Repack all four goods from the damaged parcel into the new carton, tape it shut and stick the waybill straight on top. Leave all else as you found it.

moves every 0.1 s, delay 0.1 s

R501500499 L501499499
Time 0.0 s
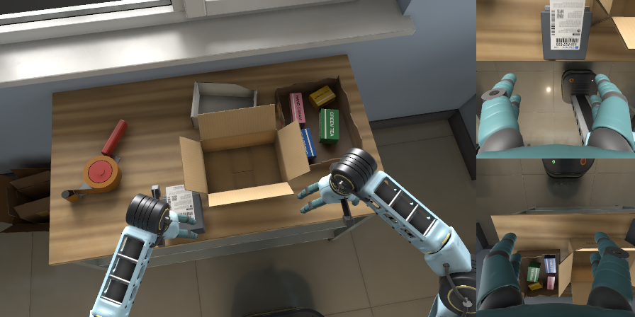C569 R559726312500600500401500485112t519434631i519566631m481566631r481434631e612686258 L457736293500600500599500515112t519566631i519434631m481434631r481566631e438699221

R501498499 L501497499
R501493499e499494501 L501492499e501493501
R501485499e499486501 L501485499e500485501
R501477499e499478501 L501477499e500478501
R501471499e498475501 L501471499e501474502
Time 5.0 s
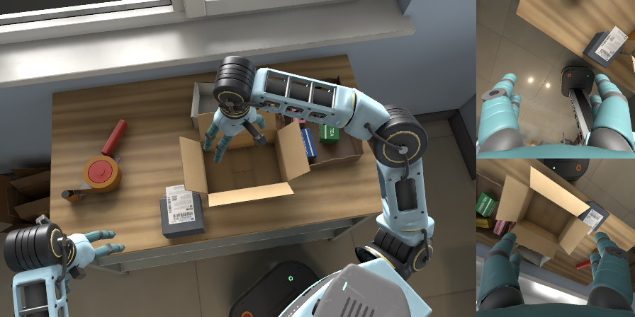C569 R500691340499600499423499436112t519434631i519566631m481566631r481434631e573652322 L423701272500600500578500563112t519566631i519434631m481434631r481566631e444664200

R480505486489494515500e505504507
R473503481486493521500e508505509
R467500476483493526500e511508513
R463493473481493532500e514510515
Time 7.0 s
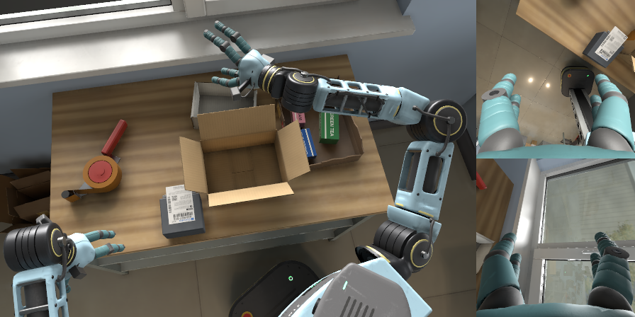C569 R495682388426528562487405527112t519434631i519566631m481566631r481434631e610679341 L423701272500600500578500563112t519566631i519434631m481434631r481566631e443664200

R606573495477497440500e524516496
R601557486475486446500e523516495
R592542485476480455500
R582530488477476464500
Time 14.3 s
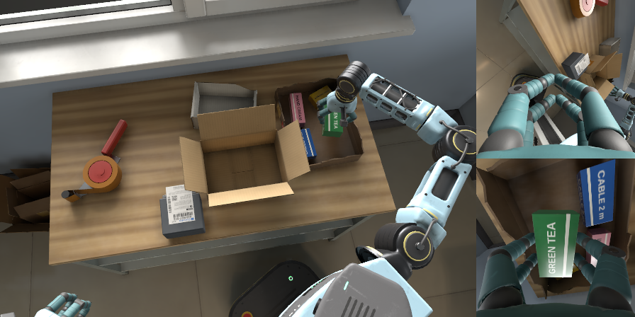C569 R578756388500600501400500507052t519466631i519535631m481534631r481466631e633700334 L413719250524582552534443574000t519504631i519492631m481493631r481506631e444702165

R476429488499498500500e484481509
R465436482500497500500e477477512
R454445477500496500500e472476513
R445457472500495500500e466477514 Li500504498
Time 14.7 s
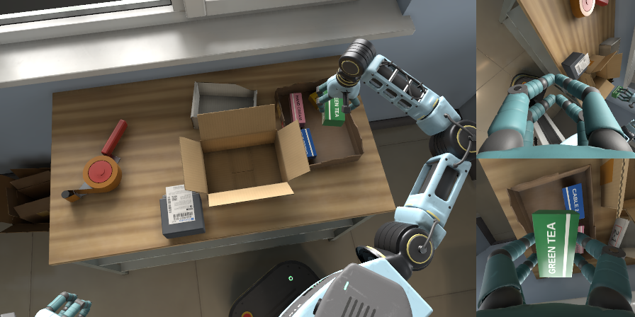C569 R569732384500600500400500505052t519466631i519535631m481534631r481466631e626693338 L413719251524582552534443574000t519505630i519492631m481493631r481506631e444702165

R438470469500495500500e461477514
R435482467500495500500
R433490466500495500500
R432496465499495501500
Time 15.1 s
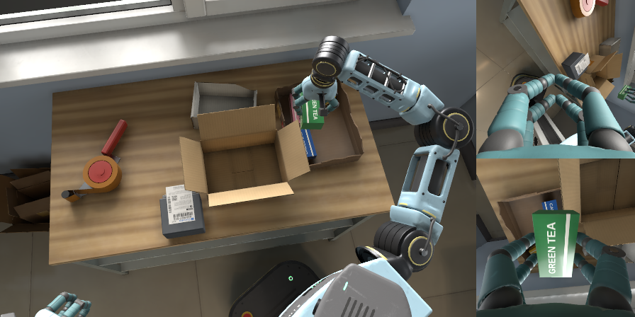C569 R550722375501600501400501500052t519466631i519535631m481534631r481466631e616687342 L413719251524582552534443574000t519505630i519492631m481493631r481506631e444702165

R431499465499494501500e448487507 L501499499t500498499r500497498
R431500465499494501500e445487503
R432501465500495501500e442489500 Lm500503498
R433507466500495501500e441495497
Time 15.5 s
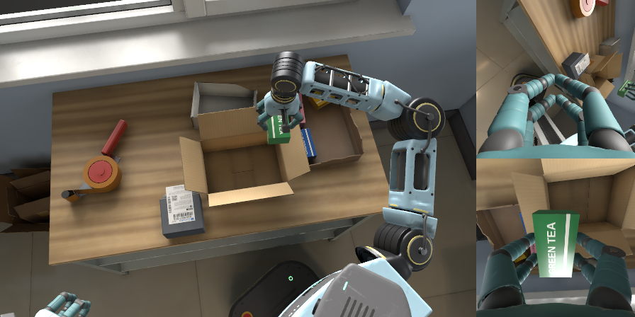C569 R523721362501600500400501492052t519466631i519535631m481534631r481466631e593681344 L413719250524582552534443574000t519505630i519492631m481494631r481507630e444702165

R436518467500495501500e442502495
R443532471500495501500e449508494
R456549477500496501500e462516496
R471557485e475521499 Li500503498
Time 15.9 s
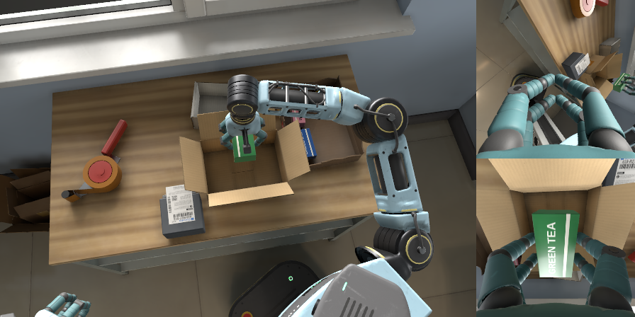C569 R503727352502600500401502487052t519466631i519535631m481534631r481466631e578681343 L413719250524582552534443574000t519505630i519492631m481493630r481506630e444702165

R486555492e487523502
R495543497e495519503
R500525499e499511502
hold
